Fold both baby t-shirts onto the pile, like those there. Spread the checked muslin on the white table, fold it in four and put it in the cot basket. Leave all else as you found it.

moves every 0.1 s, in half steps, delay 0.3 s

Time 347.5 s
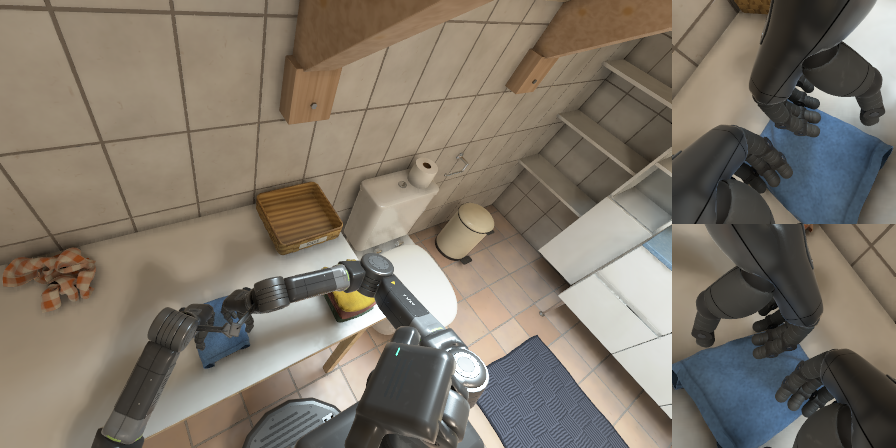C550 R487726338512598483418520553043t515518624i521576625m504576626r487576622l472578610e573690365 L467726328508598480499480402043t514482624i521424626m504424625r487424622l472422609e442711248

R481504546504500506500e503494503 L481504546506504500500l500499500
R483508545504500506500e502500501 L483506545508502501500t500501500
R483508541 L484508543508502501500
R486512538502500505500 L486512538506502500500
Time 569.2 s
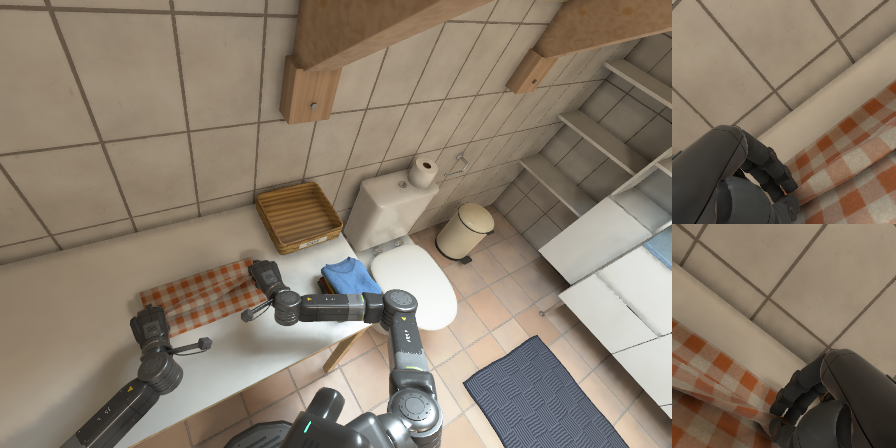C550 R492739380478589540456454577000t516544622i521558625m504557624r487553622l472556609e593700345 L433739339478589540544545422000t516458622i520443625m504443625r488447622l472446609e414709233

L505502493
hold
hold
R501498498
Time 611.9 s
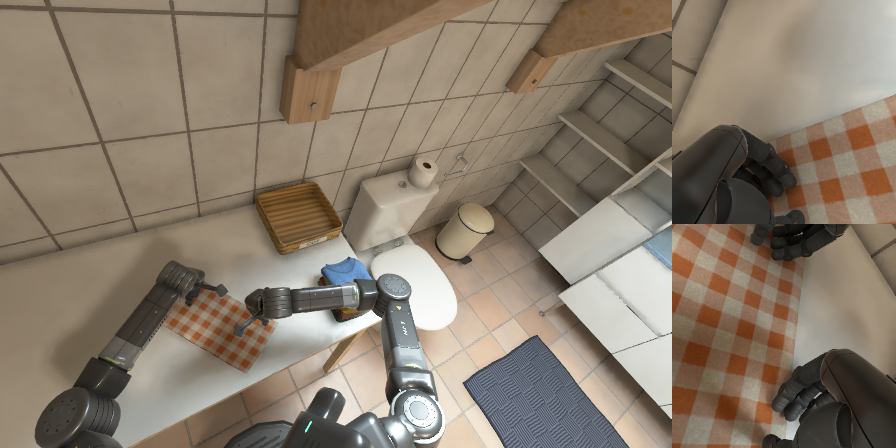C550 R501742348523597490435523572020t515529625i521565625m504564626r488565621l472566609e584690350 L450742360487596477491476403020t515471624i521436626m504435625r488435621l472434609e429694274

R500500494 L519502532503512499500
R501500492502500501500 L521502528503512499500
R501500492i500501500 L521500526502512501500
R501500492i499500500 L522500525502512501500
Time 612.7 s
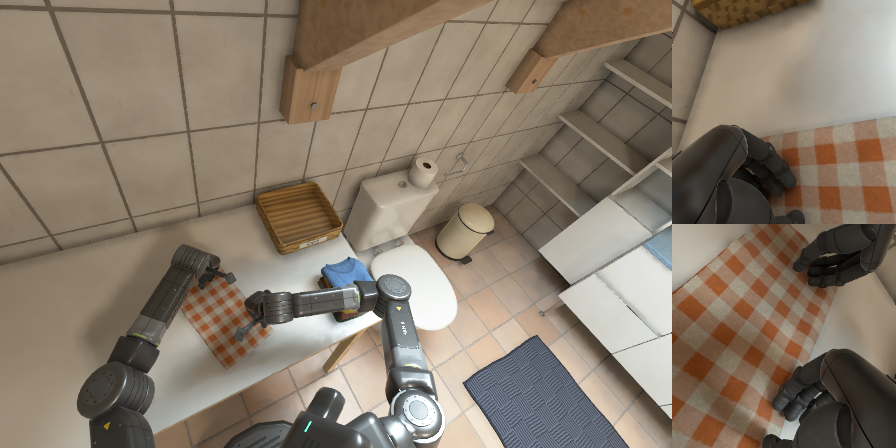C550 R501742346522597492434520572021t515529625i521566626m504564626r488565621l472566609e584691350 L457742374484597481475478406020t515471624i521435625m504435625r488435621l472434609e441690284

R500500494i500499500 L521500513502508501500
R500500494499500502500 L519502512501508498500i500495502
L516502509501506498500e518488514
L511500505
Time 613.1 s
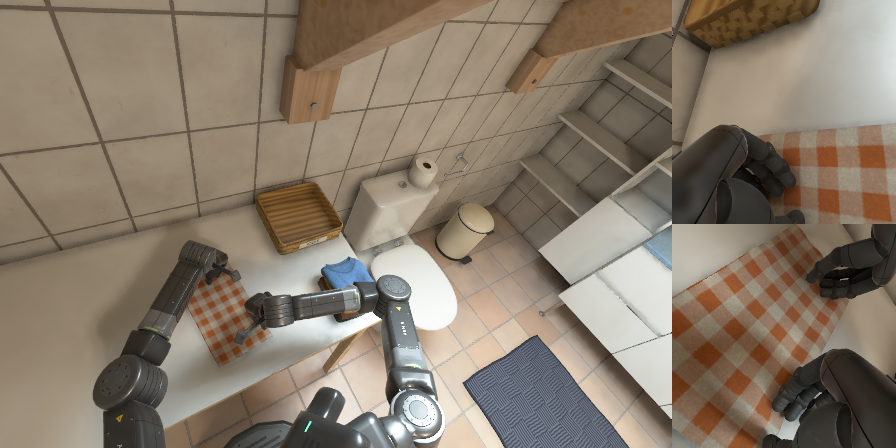C550 R501742345521597493434519573020t515529625i521565626m504564626r488565621l472566609e584691350 L461742378483597483469479407020t515471624i521435625m504435625r488435621l472434609e446689288

hold
hold
L501502498i500494501
Rt500499500i500501500m500501500r500501500l500502500 Lt500501500i500493501m500499500r500499500l500499500
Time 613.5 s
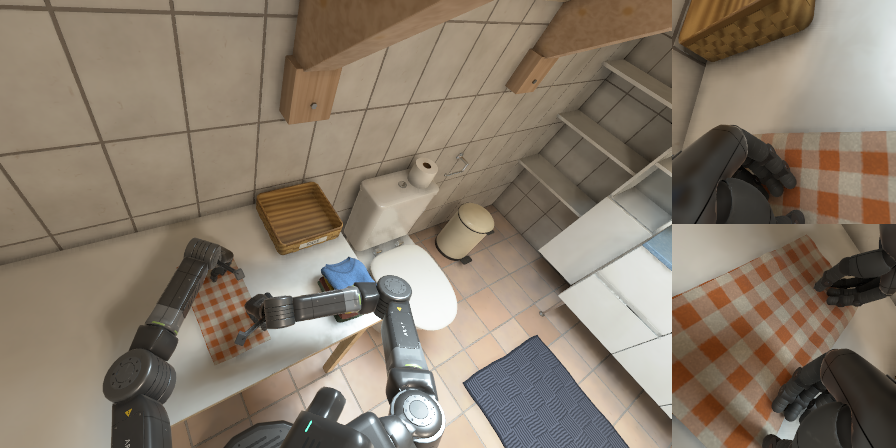C550 R501742345520598493434519573020t515529625i521564626m504564626r488565621l472566609e585691350 L464742380483597485465479409020t515471624i521436626m504435625r488435621l472434609e449687290

R501494498i501502500 L501496498
R501488498t500498500i501503500m500502500r500502500l500502500 L499490497t500502500i501492500m500498500r500498500l500497500
R500482500m500502500 L498484495i501493500e491486501
R500478500i500502500m500502500r500502500l501502500 L498478495t500502500i500495499m500498500r500497500l500497500e489486500
R500478500t500498500m500502500r500502500 L497476492t500502500i500502499e490490498
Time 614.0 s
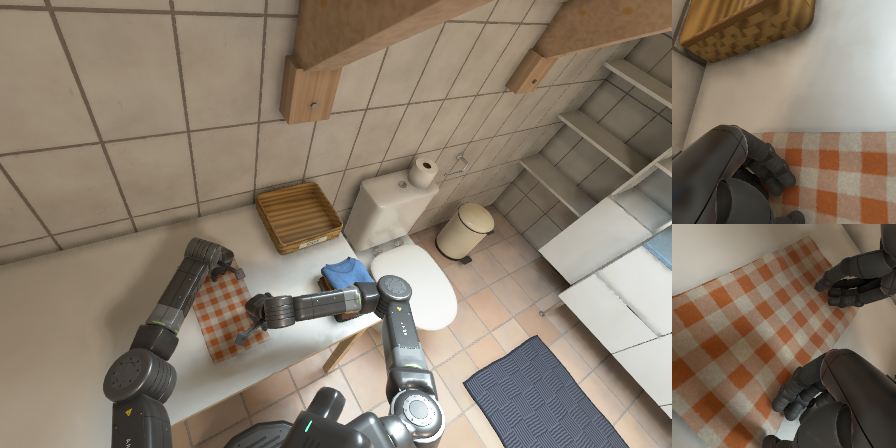C550 R501742345520598493434519573022t515528625i521565626m504565626r488566621l472568609e585691350 L464741380483597485465479409023t515471624i521433626m504435625r488435622l472433609e449687290

R499480502i499501500m500502500l500502500 L496480490t500504500i500502499m500497500r500497500l500497500
R498482506500500504500t500496500i499504500m500504500r500504500l500504500 L491482485502492494500t501504500m500496500r500496500l501497500
R495486507498500510500t500498500i500502500m500502500r500501500l500502500 L486488481503484488500l501497500
R491488511494500515500t500494500i500506500m500506500r500506500l500506500 L481488473503478484500t500505500i500496500m500495500r500495500l500495500
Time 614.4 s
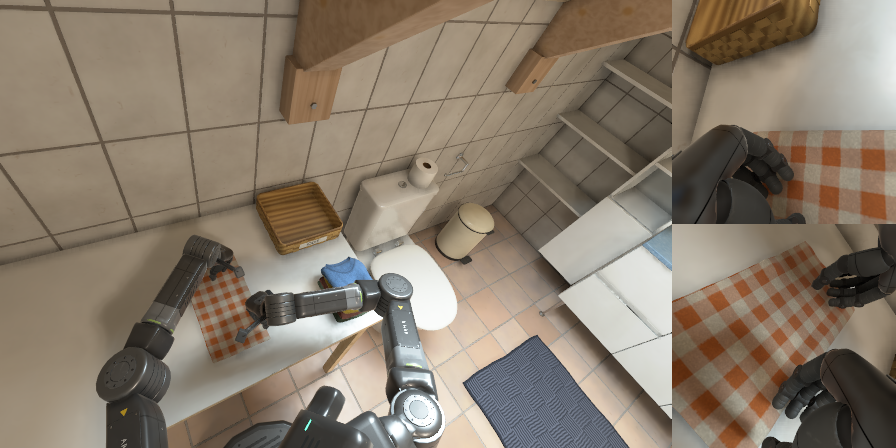C550 R501738345520598493434519573026t515526625i522567626m504567626r488568621l473570609e585690350 L463738379483597485465479409028t514474624i521428625m504432625r488432622l472430609e447685289

R489488517493500517500t500498500i500501500m500501500r500501500l500501500 L476488464503476482500t500503500i500497500m500497500r500497500l500497500
R484488523492502518500t500494500i500506500m500506500r500506500l500506500 L471488455506474481500t500507500i500493500m500493500r500493500l500493500
R480490526492502518500t500499500i500501500m500501500r500501500l500501500 L471492451504474480500t500503500i500498500m500498500r500498500l500498500
R477492529492502518500t500494500i500506500m500506500r500507500l500507500e512500498 L475492451504472480500t500507500i500493500m500494500r500494500l500493500
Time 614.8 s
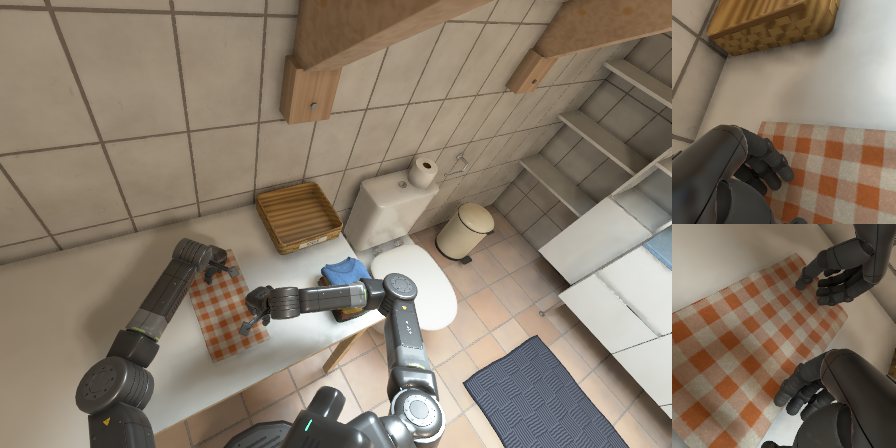C550 R500735347513599490433516572035t515522625i521572626m504572626r487572621l473574609e587689350 L461735375493599485474484405036t515479624i521428625m504427625r488427622l473425609e440686285

R479494528495502517500t500499500i500501500m500501500r500501500l500501500 L481494453504472480500t500502500i500498500m500498500r500499500l500498500
R479494528495502517500t500494500i500506500m500506500r500506500l500506500 L491496459505474483500t500507500i500493500m500493500r500493500l500495500
R481498525496502516500t500499500i500501500m500501500r500501500l500501500 L501496468506476485500t500502500i500499500m500498500r500498500l500499500e472514462
R480500522499504513500t500493500i500506500m500506500r500506500l500506500 L508500475506478492500t500507500i500494500m500494500r500493500l500493500
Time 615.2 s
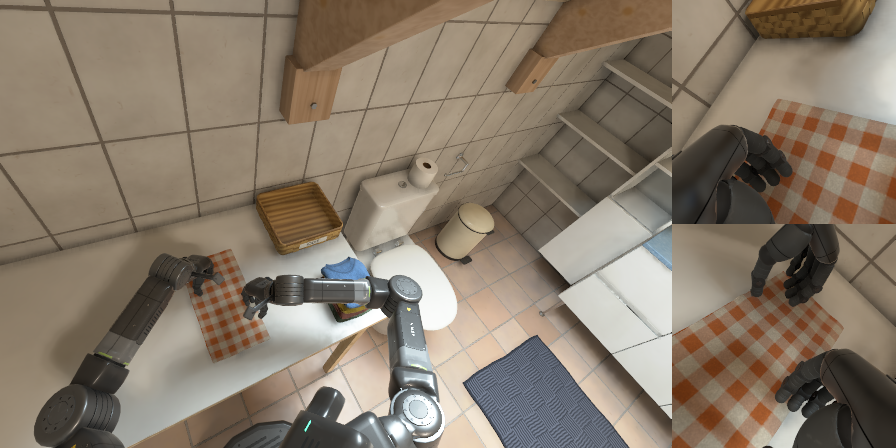C550 R495734353500599484432512572043t515518625i521576626m504576626r487577622l472579609e591689349 L456734366509599489492490401048t515484624i521422625m504422626r487421622l472419610e428692274

R481502520502504510500t500498500i500501500m500501500r500501500l500501500 L509504478507478494500t500502500i499499500m500499500r500499500l500498500
R481504518505504509500t500493500i500506500m500506500r500506500l500506500 L511506479508480497500t500507500i499493500m500493500r500493500l501497500
R481506520505504509500t500498500i500502500m500502500r500501500l500501500 L509506478508482497500t500502500i500498500m500498500r500499500
R482508516503504508500t500493500i500507500m500507500r500507500l500506499 L509508480507482499500t500506500i500493500m500493500r500494500l500493498
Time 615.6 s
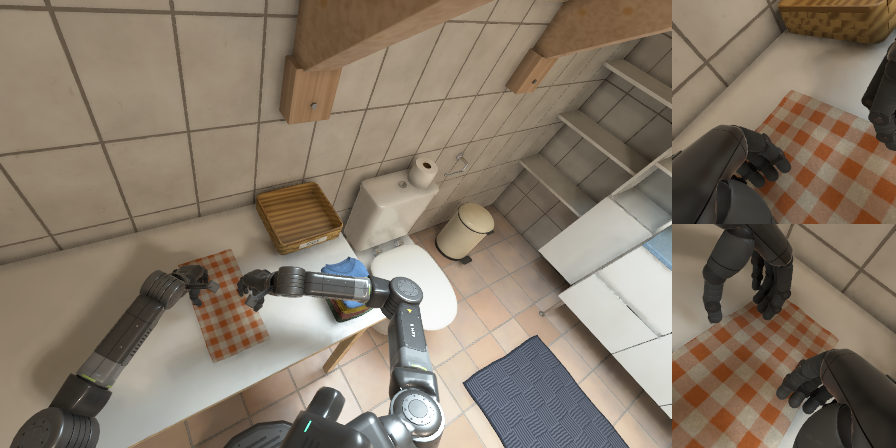C550 R490734358490598482432506573052t515513625i521581626m504581626r487581622l472584609e592691349 L456734360519598496508495400058t515490624i522417625m504417626r487416622l472413610e422695265

R482508516503504508500t501498500i500502500m500502500r500502500l500501500 L510508482507484499500t500502500i500498500m500498500r500498500l499496499
R484508513503502508500t501493500i500507500m500507500r500507500l500506499 L510508482507486499500t500507500i500493500m500493500r500493500l499493497
R486510513504502506500t500497500i500503500m500503500r500503500l501501500 L509510484505486498500t500502500i500499500m500499500r500498500l500498499
R486508512502502505500t500492500i500508500m500508500r500508500l500507498 L508508486505486498500t500507500i500494500m500494500r500493500l500494497
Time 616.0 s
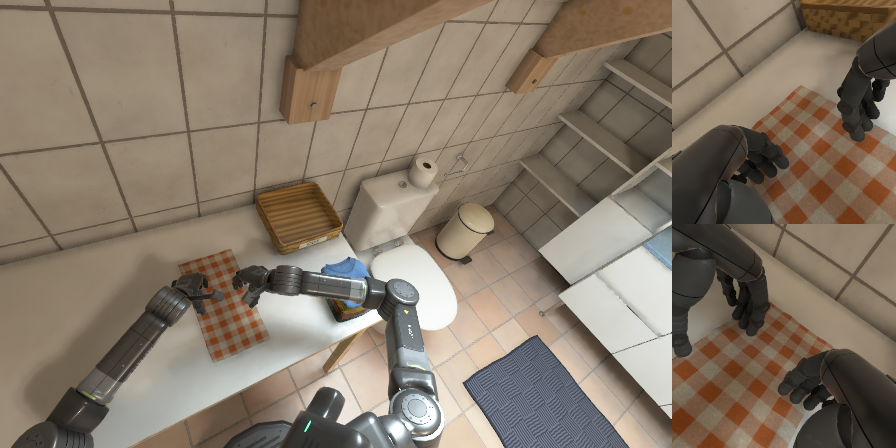C550 R486736363484598485434501575063t514508625i521586626m504586626r487586622l472588609e590693348 L459736357521598505522500402068t515495624i521411625m504411626r487411622l473410609e420700260

R488506508502502505500t500491500i500509500m500509500r500509500l500507497 L507506488505490498500t500507500i500494500m500494500r500494500l500493497
R492504503l500507497 Ll499493497
L502500496l499494498
L501500498500500500500
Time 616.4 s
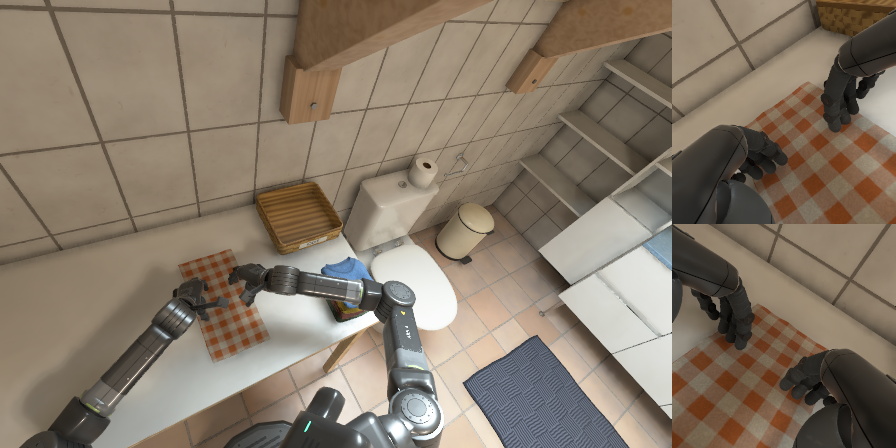C550 R483738366480597487435497576076t515501625i521593626m504592626r487593622l472593608e588695348 L460738354521597511532504405079t515500624i521406625m504406626r487405622l473408608e420703256

R503498499
hold
R501504503 L501504503
R500512504 L502512505
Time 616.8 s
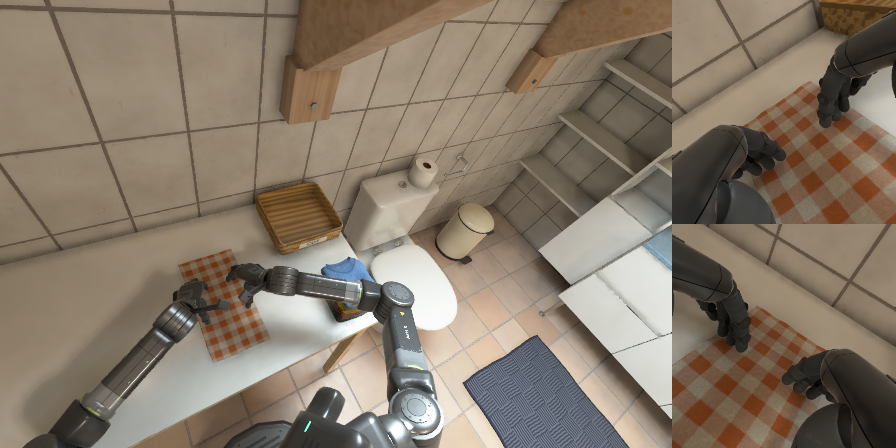C550 R482738366479597488435495576088t515495625i521599626m504598626r487599622l472599605e588696347 L460738354522597512533505406088t515505624i521402625m504402626r487402622l472402605e420704255

R500516504 L500518504
R500516500 L499516502
R501512498 L500510500
R501506498 L501506498
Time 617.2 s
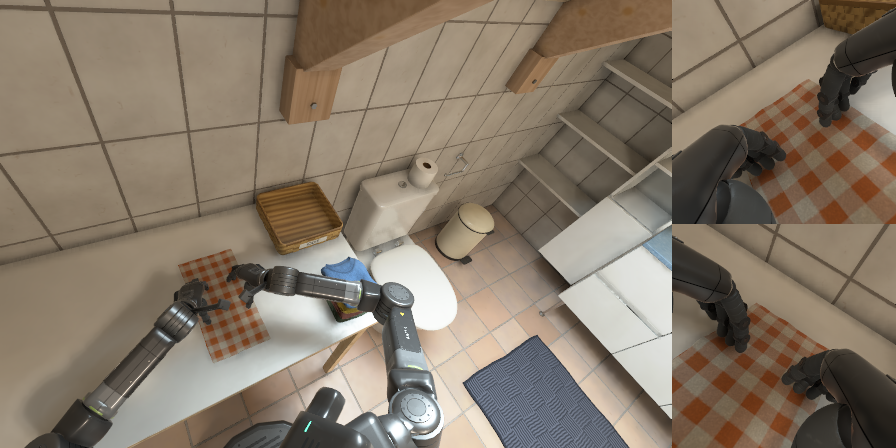C550 R482740367479597488435496576088t515495625i521599626m504598626r487599622l472599605e588696347 L461740354522597512533504406088t515505624i521402625m504402626r487402622l472401605e421705256

Ri500501500r500499500l500499501
R501500498t500505501i500498501m500499500r500496500l500496502 Lt500497500i500502500m500502500r500501500l500499500
Rt500511502i500495501m500498500 Lt501495501i500503501m500501500r500506500l500503502
R501500498500498500500t500513502i500493501m500497500 L501500498500502500500t501490502i500505501m500502500l500506503
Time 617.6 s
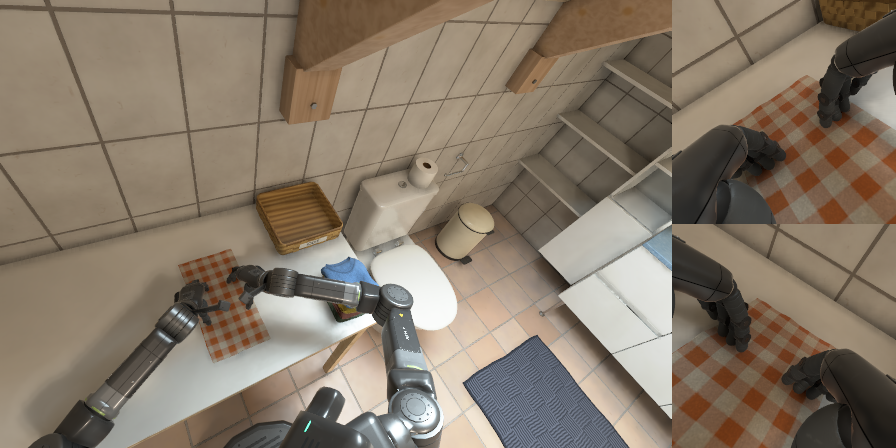C550 R482742367479597488435495576088t515495625i521599626m504598626r487599622l472599605e588698347 L460742355522597512532505406088t515505624i521402625m504402626r487402622l472401605e421706256

Lt501485502i500507501m500503500r500505500
R500500500500498500500r500499500 L501502498502502501500t500487501
R500500500502496501500t499506500m500499500 L501502498502504501500i500504500
Ri500499500m500499500r500499500l500499500 Lt499493500i500503500m500502500r500502500l500501501
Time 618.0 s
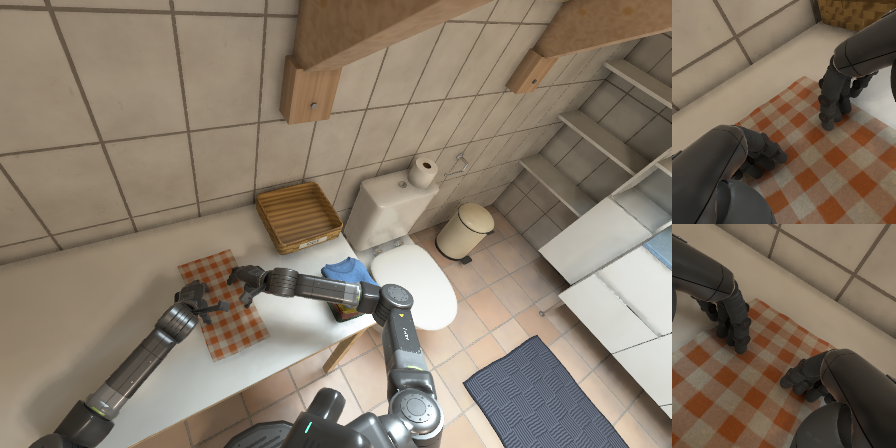C550 R482742367479597487435496576076t516503626i521593627m504596626r487595622l472595607e588698347 L461742355522597512532504405081t515501625i521406626m504404626r487406622l472405607e421706256

R502502501502498501500r500499500 L498504499502502501500t499493500i500503500m500503500r500503500l500502501
R502502501502498501500m500499500r500498500 L498504499502502501500r500503500l500502501
R503502499502496501500t499504500i500499500m500498500 L498504499502504501500t499493500i500502500m500503500r500503500l500502501
R501502498l500499501 Lt499493499i500502499l501502501
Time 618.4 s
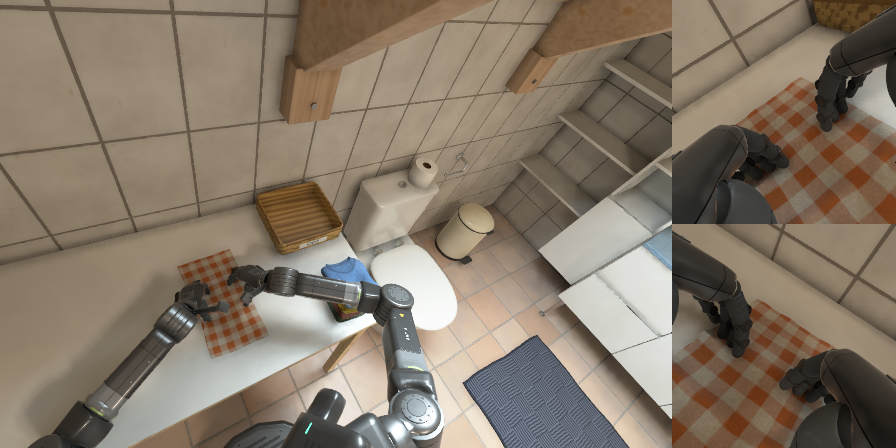C550 R482742367479597487433495574071t516507626i521591627m504595626r487594622l472594607e588697347 L461742355522597512530505405068t517492626i521412626m504407626r487409622l472408608e421706255

R500502500502496501500 L498504499502504501500i500503500m500503500r500502500l500502501
R500502500t499503499i500499499r500499500 Lt498493499i500503500m500504500r500503500l500503500
R502502501502496501500t499504499 L499502497502502501500t499491498i500506499m500507499r500507500l500506500
Ri500499499m500499499r500498500l500499500 L501502498502502501500t498491499i500507499m500507499r500507500l500506500
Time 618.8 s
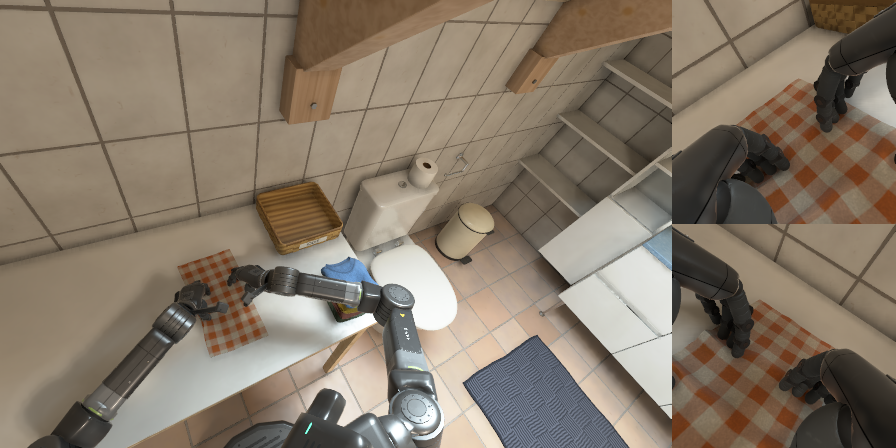C550 R482742367479597487432495573068t517508626i521591627m504593626r487592622l472594607e588697347 L461742355522597511528505404061t517489626i521415626m504409626r487412622l472410609e421706255

Rt498506499i500497500m500496499r500496500l500497501 L501502498502504501500t499491498i500508499m500508499r500508500l500507499
R501500498501498503500t498507499i500495500m500495500r500495500l500496501 L501502498502504501500i500506500m500507500r500509500l500507499
R501500498501496503500t499507499i500494500m500494500r500495500l500495501 Lt499498500r500508500l500507500
R501500498502496501500t499508499i500493499m500493500r500493500l500493500 L499502497500502500500t499501501m500504500r500507500l500505500
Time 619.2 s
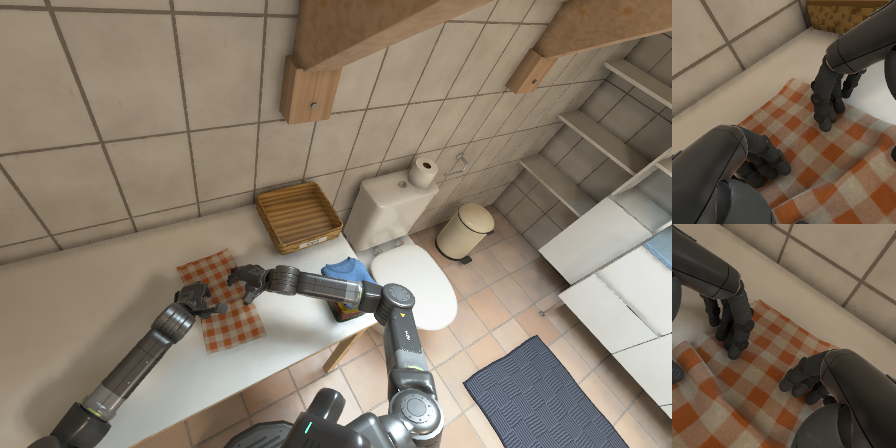C550 R482742367479597487430495571065t517510626i521589626m504592625r487591622l472592608e589697347 L461742355522597512526506404046t516480624i521422625m504417625r487418622l473418610e420706255

Rt499509498i500493499m500492499r500492500l500493500 L500502496500502500500i500501500m500503500r500506500l500504500
Rt499509498i500493499m500492499r500492500l500493500 Li500501500r500506500l500504500
Ri500494500m500493500r500492500l500493500 Lm500502500
Rt500502500m500495500r500493500l500493500 Lt499501500i500501500r500504500l500502500
